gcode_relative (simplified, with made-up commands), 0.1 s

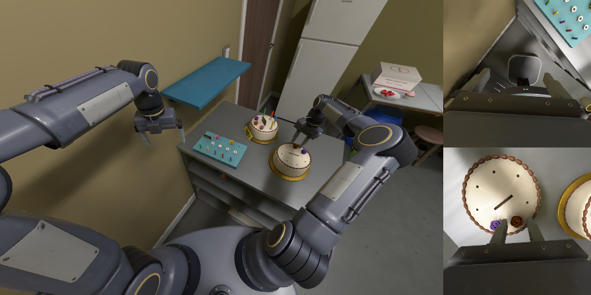R 501 -470 120, -9 18 -98, 90 43 0, 39. L 424 136 310, 0 0 -100, 0 -100 0, 110. Base. Camera 49 -12 695, 63 -9 -77, -13 -99 0

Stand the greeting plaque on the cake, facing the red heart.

T1 G91 G1 X5.5 Y15.1 Z4.9 A0.6 B0.5 C-2.3 S17.1
